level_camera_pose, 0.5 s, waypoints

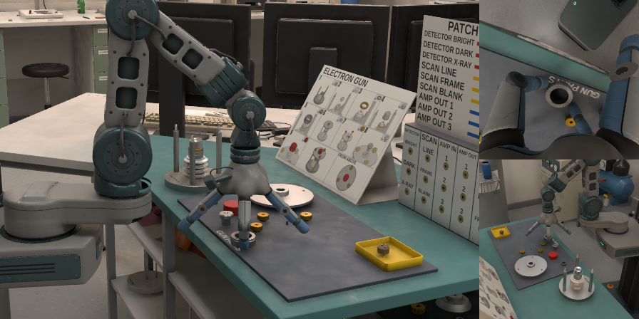R 18 596 1441, 0 100 0, -2 0 100, 59, tips 0 -39 157, 124 0 138, 0 39 158, -124 0 138. Base. Camera 625, 0 29 96, 100 -2 0
R504649610500600500498500600059t500500500i500500500m500500500r500500500 B500500500

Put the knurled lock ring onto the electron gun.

R505650610500600500498500600039t500511500i499500500m500488500
